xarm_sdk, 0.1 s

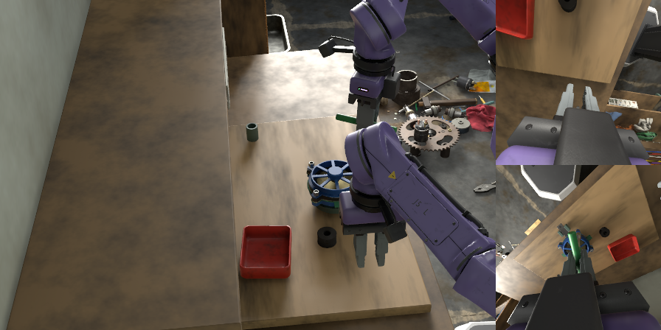R 398 -27 224, 6 -1 -100, 41 91 1, 11. L 415 201 131, 0 0 -100, -100 -6 0, 21. Base. Camera 538 1027 982, 6 -78 -62, -100 -1 -7
right.set_servo_cartesian([398.2, -26.8, 223.7, 179.4, 3.3, 155.9])
right.set_gripper_position(101)
left.set_servo_cartesian([415.4, 200.8, 131.1, -179.8, 0.1, -86.8])
left.set_gripper_position(189)
base.move(0.0, 0.0, 0.0)

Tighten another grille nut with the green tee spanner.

right.set_servo_cartesian([405.5, -30.4, 223.6, 179.3, -0.3, 155.9])
right.set_gripper_position(1)
left.set_servo_cartesian([415.8, 200.8, 131.2, -179.9, 0.1, -86.8])
base.move(-0.2, 0.0, 0.0)
